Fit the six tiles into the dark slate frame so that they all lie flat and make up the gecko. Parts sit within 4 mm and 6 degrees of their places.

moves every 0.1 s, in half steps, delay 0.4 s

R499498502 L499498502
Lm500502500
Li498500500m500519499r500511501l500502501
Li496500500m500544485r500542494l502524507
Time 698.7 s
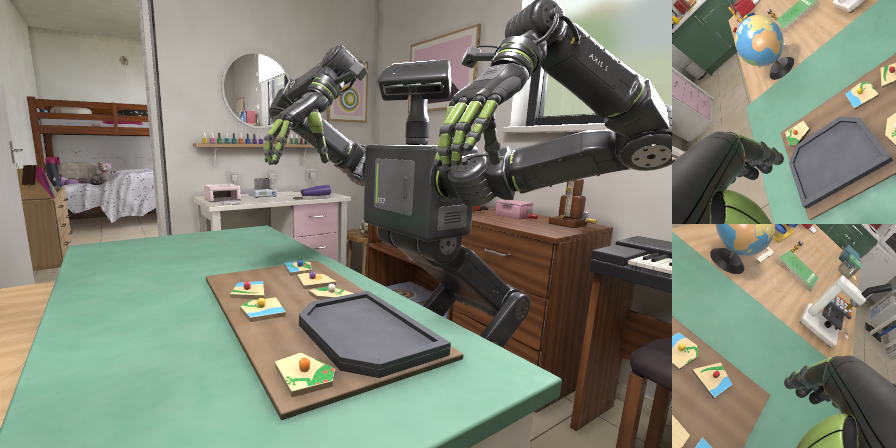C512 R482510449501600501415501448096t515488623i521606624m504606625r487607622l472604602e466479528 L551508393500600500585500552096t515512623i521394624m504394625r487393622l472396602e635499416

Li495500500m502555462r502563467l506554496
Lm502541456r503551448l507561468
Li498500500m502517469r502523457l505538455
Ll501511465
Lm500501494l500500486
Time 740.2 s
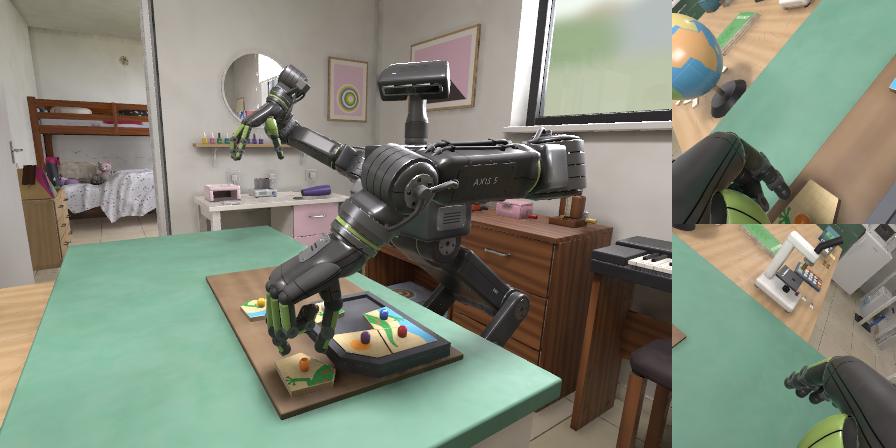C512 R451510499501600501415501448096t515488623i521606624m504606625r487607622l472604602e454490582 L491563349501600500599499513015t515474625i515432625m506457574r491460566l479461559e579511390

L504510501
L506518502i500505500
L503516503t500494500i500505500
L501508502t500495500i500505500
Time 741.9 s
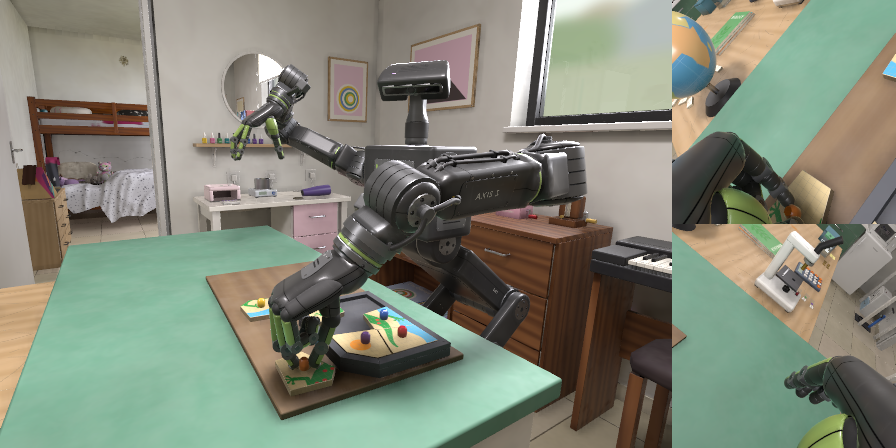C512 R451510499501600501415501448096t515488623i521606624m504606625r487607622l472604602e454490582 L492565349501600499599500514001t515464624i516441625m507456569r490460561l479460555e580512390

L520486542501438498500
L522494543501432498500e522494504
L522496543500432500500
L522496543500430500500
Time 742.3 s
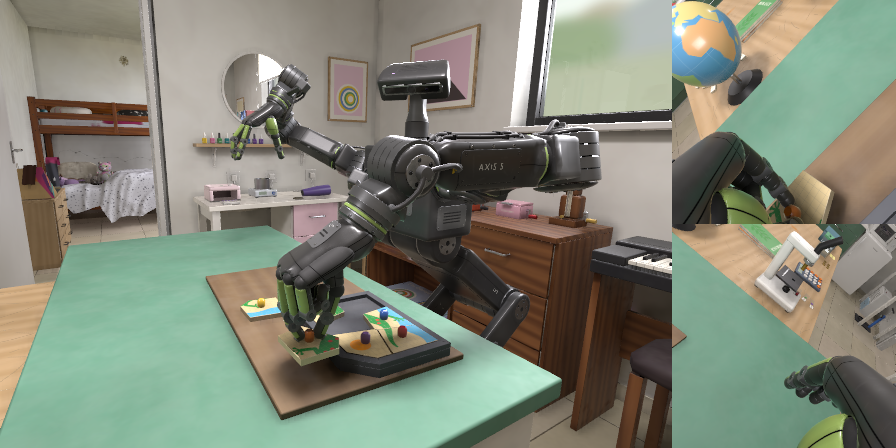C512 R451510499501600501415501448096t515488623i521606624m504606625r487607622l472604602e454490582 L494558354500600499593500537001t515464624i516441625m507456566r490459559l479459554e588506391

L521496545500430500500
L519498544500432500500
L520504542500434500500
L519512540502438499500e456480503
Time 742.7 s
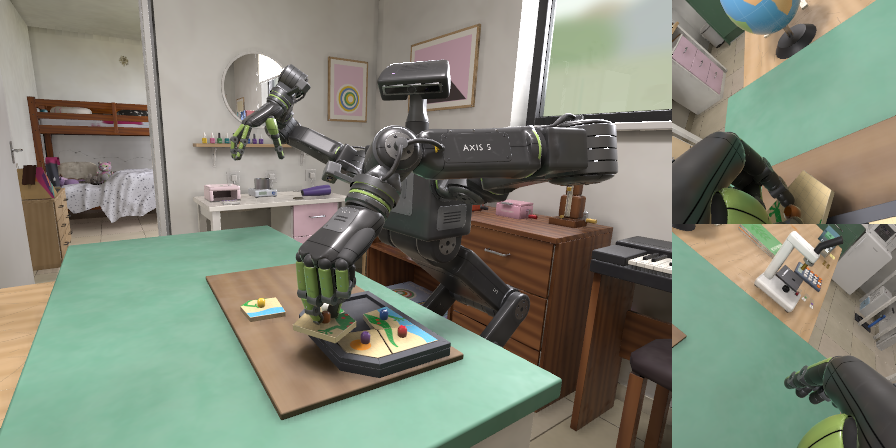C512 R451510499501600501415501448096t515488623i521606624m504606625r487607622l472604602e454490582 L499557363500600500564500577001t515464624i516441625m507456566r490459559l479459554e591504391

L513518528502456499500t502493499r500499499l500500499
L508518517501476498500
L504512507501490498500
hold
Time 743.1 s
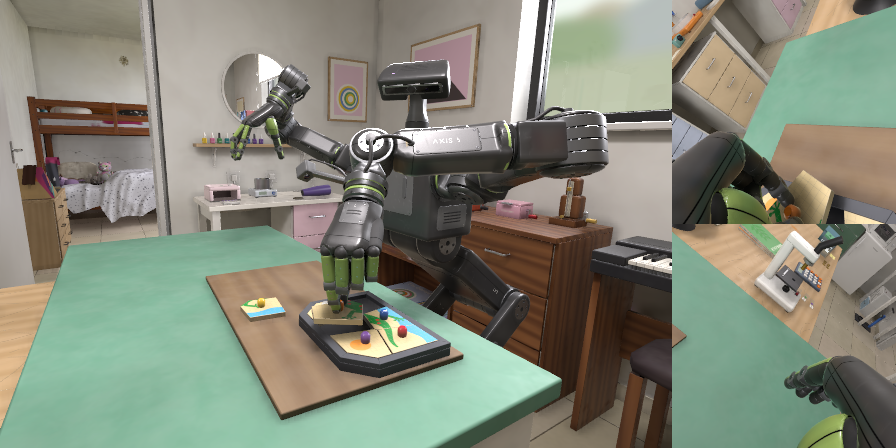C512 R451510499501600501415501448096t515488623i521606624m504606625r487607622l472604602e454490582 L503557372499600499518501598001t515464624i516441625m507456566r490459559l479459554e584501392

hold
L501496502
hold
L501498502502500499500
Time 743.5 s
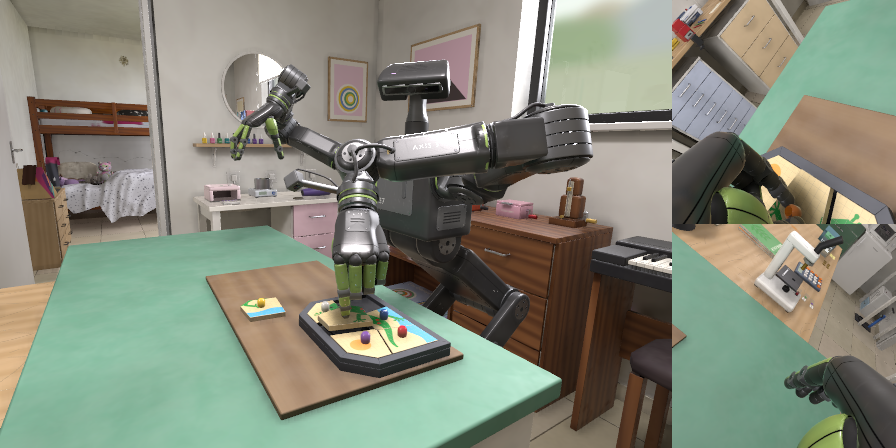C512 R451510499501600501415501448096t515488623i521606624m504606625r487607622l472604602e454490582 L504561375500600500502500600001t516464625i516440625m507456566r490458559l478459553e581501392

L501498502503502497500
L502500501
L501500502
L501504502
L501508502
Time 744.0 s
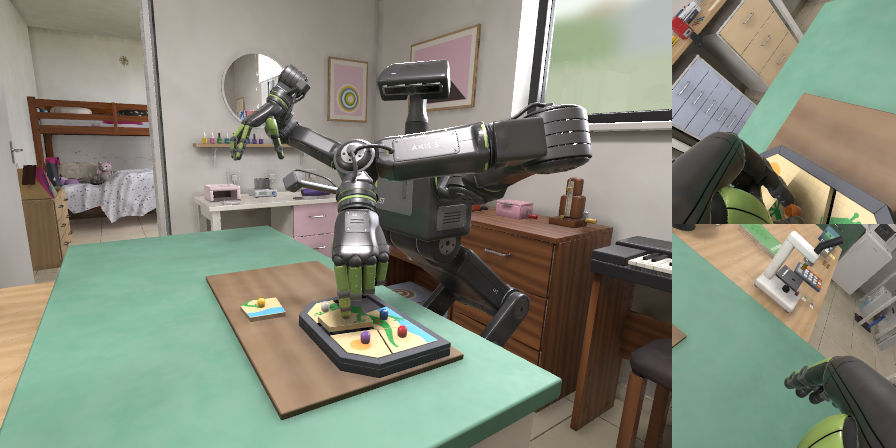C512 R451510499501600501415501448096t515488623i521606624m504606625r487607622l472604602e454490582 L504561375501600501503499600001t516464625i516440625m507456566r490458559l478459553e581501392

L502506501
L500504500
L501502498
L501500498
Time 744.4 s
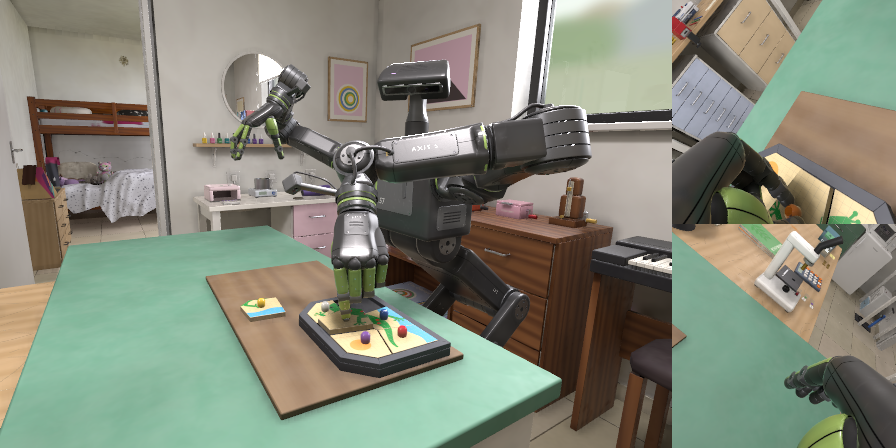C512 R451510499501600501415501448096t515488623i521606624m504606625r487607622l472604602e454490582 L505563375501600501503499600001t516464625i516440625m507456566r490458559l478459553e580501392

hold
hold
Lt500495498i500504499
L501496502t500498500i500501500
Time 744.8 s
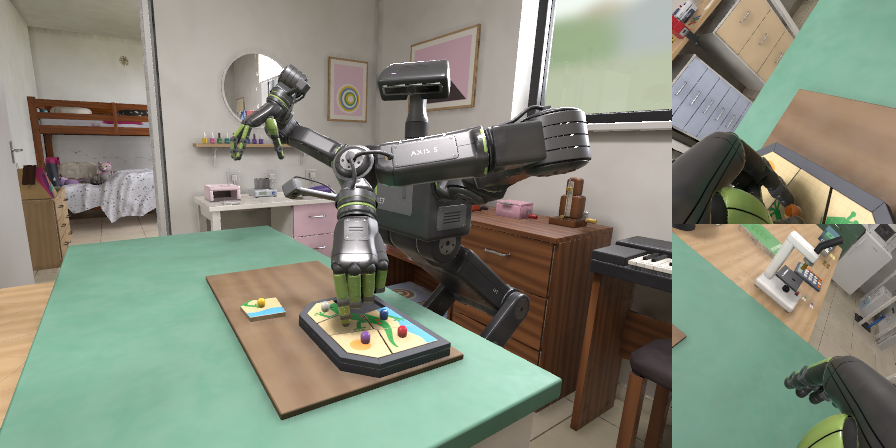C512 R451510499501600501415501448096t515488623i521606624m504606625r487607622l472604602e454490582 L504564374501600501503499600001t516464625i516440625m507456566r490458559l478459553e580502391

Lt500501500i500499500
Lt500503500i500497500
L501492502t500505500i500495500
L501488504t500510500i500491500m500500502r500500502l500501502
L498480506500502500500i500495500m500499504r500499503l501502503
L492474508500508500500t499505499i499498500r500502506l501502503
L470474519500522500500m500500505l501501503
L446476533499540502500m500501504l500500502e478480507
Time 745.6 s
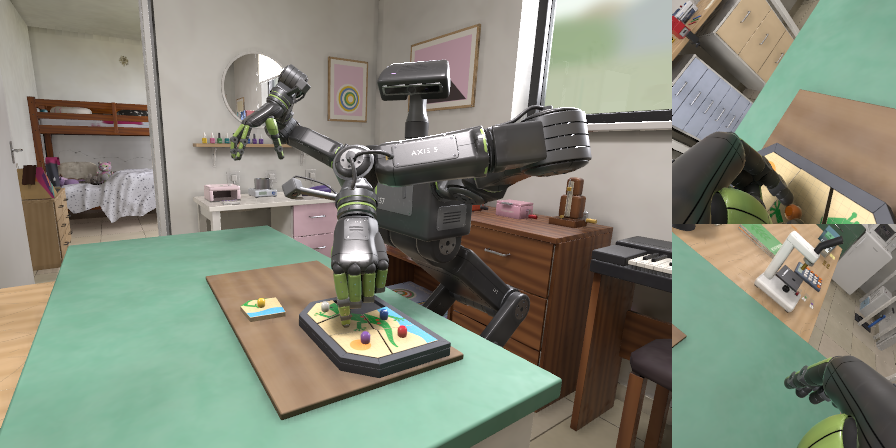C512 R451510499501600501415501448096t515488623i521606624m504606625r487607622l472604602e454490582 L504563374501600501503499600007t516468625i516436626m507456566r490458559l478459553e581501392

L429484543499552502500r500500502e472486505
L419492549498560501500t500499500l500500501e466494504
L417498551498562501500l500500501e462498504
L418500551499562502500l500500501e462500504
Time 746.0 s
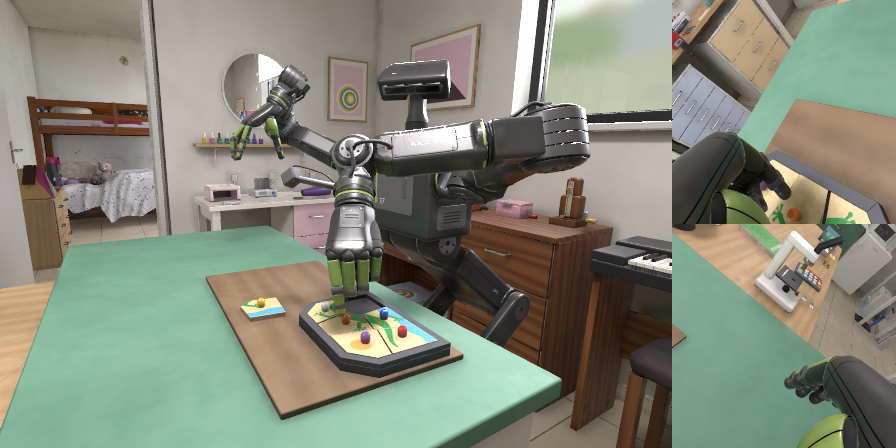C512 R451510499501600501415501448096t515488623i521606624m504606625r487607622l472604602e454490582 L500558377502600501515499599016t515475624i515432626m507456572r490460564l479462557e578499392

L426510545501556502500e464508503
L436520539501548504500e467512502
L460524525499532504500
L484522512499514502500
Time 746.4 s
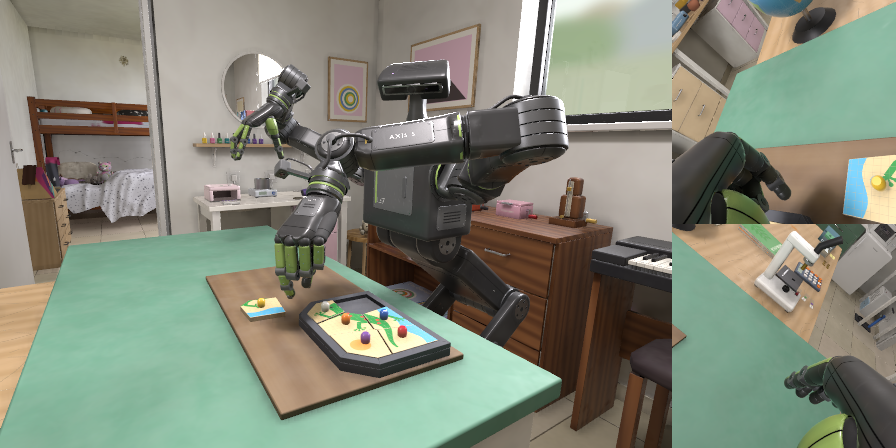C512 R451511499501600501415501448096t515488623i521606624m504606625r487607622l472604602e454490582 L482557388502600499557500582015t515474624i515432626m507457573r490460566l479462559e569498394

L497512505
hold
L502498501
hold
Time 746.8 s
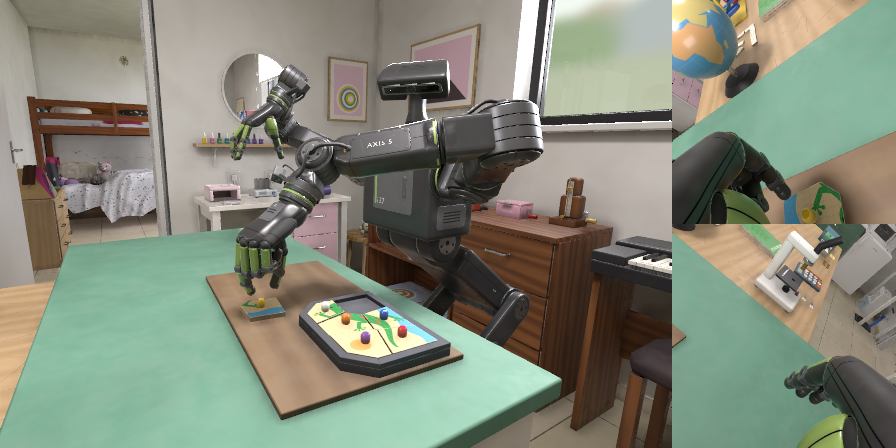C512 R451510499501600501415501448096t515488623i521606624m504606625r487607622l472604602e454489582 L470562395500600499579500561015t515474624i515432626m507457573r490460566l478461559e564500394

L502500501500502500500
hold
L502504501t500496500i500506500
L502514499
L502520499t500496500i500506500
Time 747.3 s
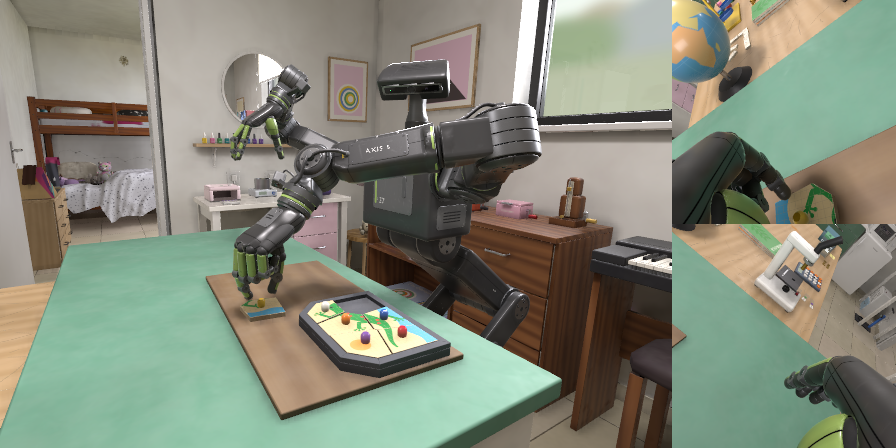C512 R451510499501600501415501448096t515488623i521606624m504606625r487607622l472604602e454489582 L470563395500600499580500561015t515474624i515432626m507457573r490460566l478461559e564500394

L502514499502498501500t500496500i501506500
L502506501t500496500i501506500
Lt500496500i501506500
Lt500496500i501507500
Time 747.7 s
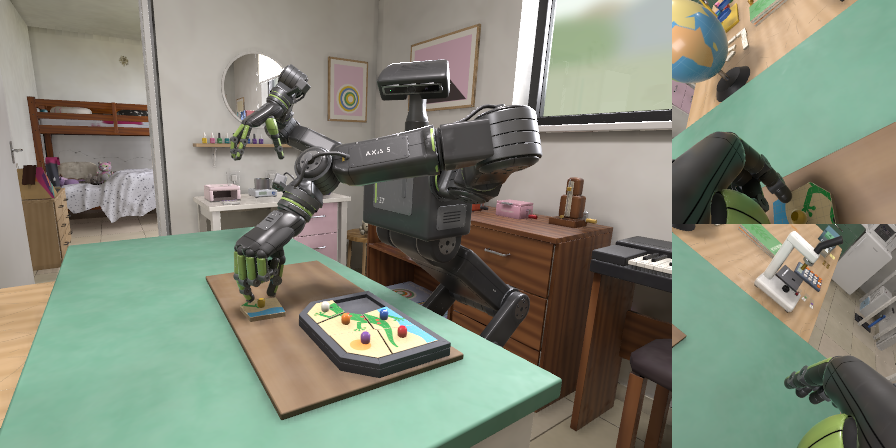C512 R451510499501600501415501448096t515488623i521606624m504606625r487607622l472604602e454489582 L470565394500600500580500560009t515471624i515437626m507457574r490460566l478461559e564502393

Lt500497499i500505498
Lt501495498i501507497m500500498r500500497l501499498
Lm500500497
Lm500500497r500500497l501500497
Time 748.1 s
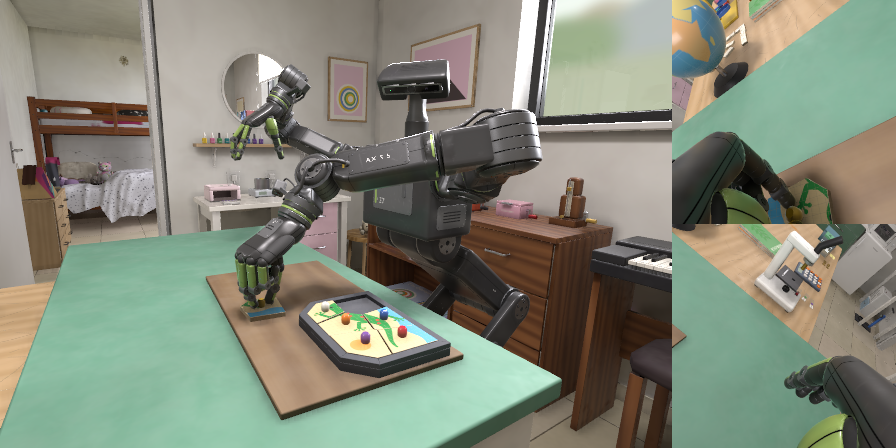C512 R451510499501600501415501448096t515488623i521606624m504606625r487607622l472604602e454489582 L470567394500600500580500561003t515467625i516442626m507457574r490460566l478461559e564502393

Lm500500497r500500497l500500498
Li501505498m500500497r500500497l500500498
L502500501
Lm500500497r500499498l500499498
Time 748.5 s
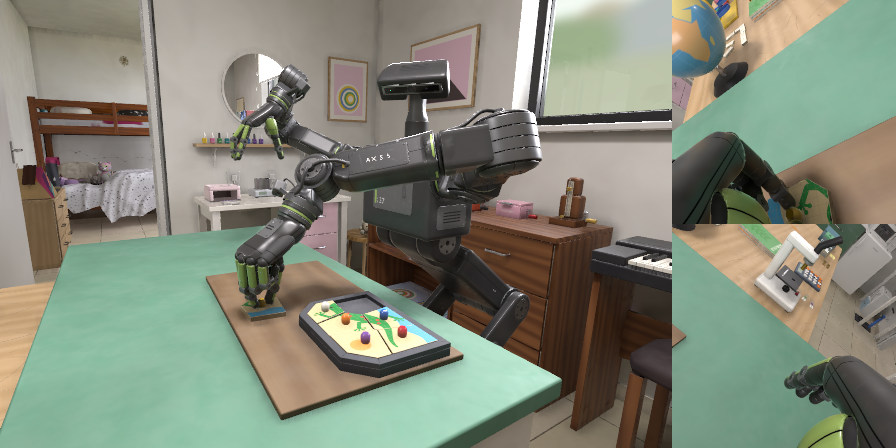C512 R451510499501600501415501448096t515488623i521606624m504606625r487607622l472604602e454489582 L470567394500600500580500561003t515467624i516443626m507456571r490460563l479461557e564502393

hold
hold
L502486501
L506472500500496500500
L513458499500488500500
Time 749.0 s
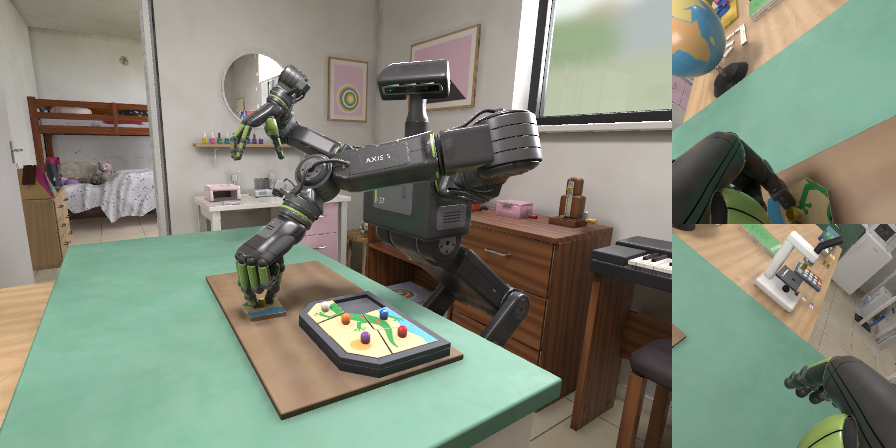C512 R451510499501600501415501448096t515488623i521606624m504606625r487607622l472604602e454489582 L470567394500600500580500561003t515467624i516443625m507456567r490459560l479460554e564503393

L518452501500480500500
L531458500500466500500e506472508
L544468499498450499500
L554482498498438499500
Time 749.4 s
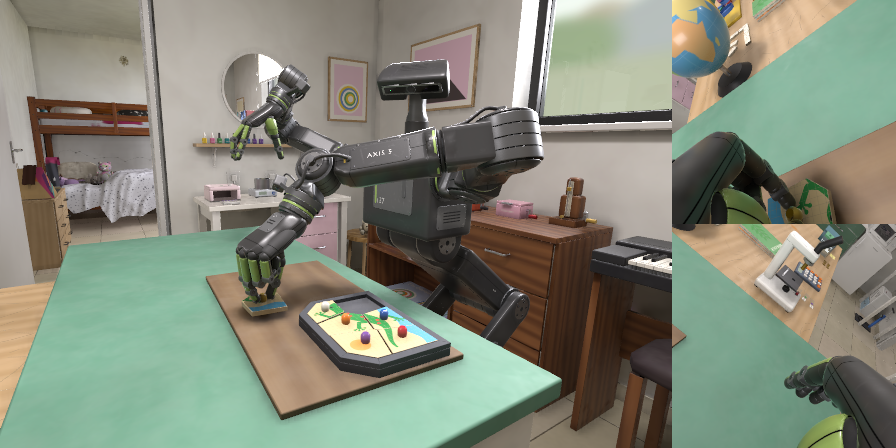C512 R451510499501600501415501448096t515488623i521606624m504606625r487607622l472604602e454489582 L471562394500600500577500564003t515467624i516443625m507456566r490459559l479460553e565501393

L559494497500432500500
L561498497501430498500e494486507
L561498497501430498500e490484508
L561498497501430498500e490490506
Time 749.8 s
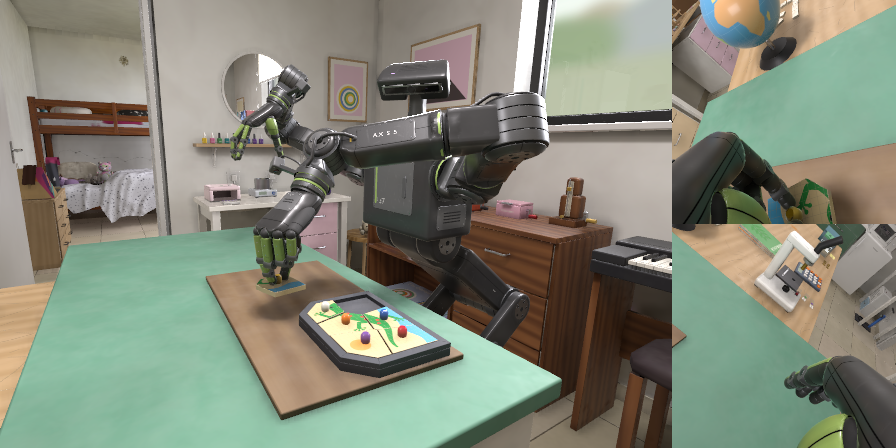C512 R451510499501600501415501448096t515488623i521606624m504606625r487607622l472604602e454490582 L480556393499600500550501587003t515467624i516443625m507456566r490459559l479460553e567496395

L561498497501430498500e491494504
L563498498501428498500e493498502
L561500497501430498500e496502501
L557508496501434498500e499508498
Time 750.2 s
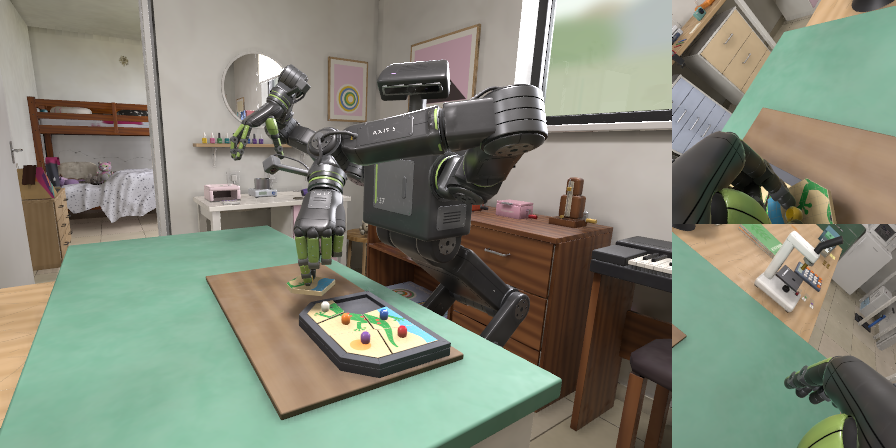C512 R451510499501600501415501448096t515488623i521606624m504606625r487607622l472604602e454489582 L493556392499600500499500600003t515467624i516443625m507456566r490459559l479460553e566493396

L550516497501442498500e499512496
L533522498501462498500
L518524501501480498500
L508514502
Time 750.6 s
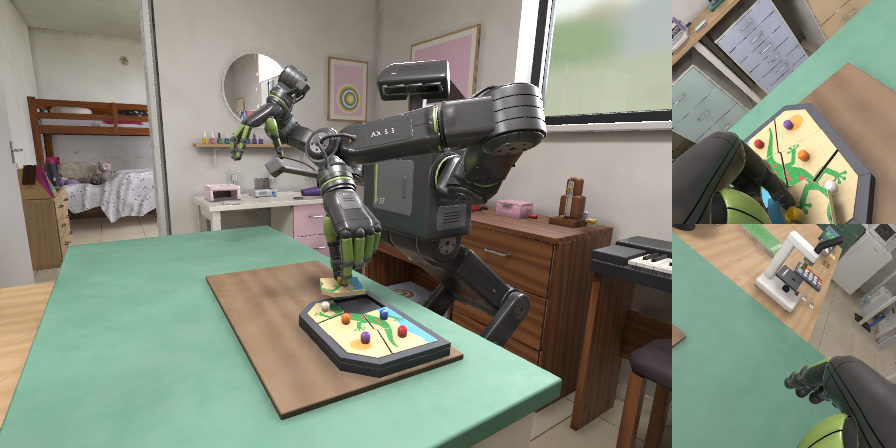C512 R451510499501600501415501448096t515488623i521606624m504606625r487607622l472604602e454490582 L506557392499600500449500586003t515467624i516443625m507456566r490459559l479460553e566494395

hold
hold
L499498502498500501500
L498498501496498501500
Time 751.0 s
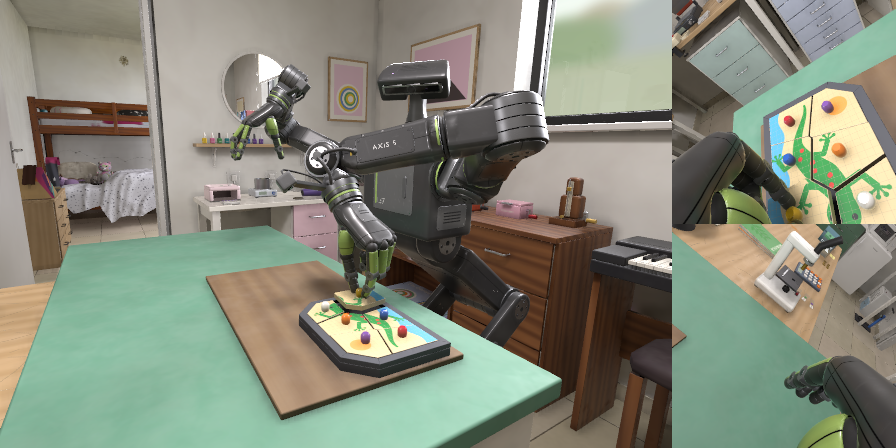C512 R451510499501600501415501448096t515488623i521606624m504606625r487607622l472604602e454490582 L511561391500600500433500574003t515467624i516443625m507456566r490459559l479460553e566496395

hold
L500500500
L502506501
L501508502
L501508502
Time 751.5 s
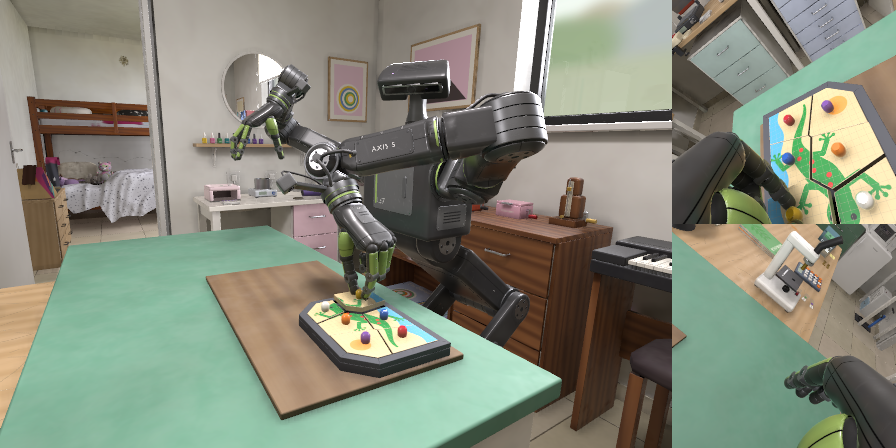C512 R451510499501600501415501448096t515488623i521606624m504606625r487607622l472604602e454490582 L511561391500600498433501574003t515467624i516443625m507456566r490459559l479460553e565496395

L501506502
hold
hold
Lt500496499i500504499
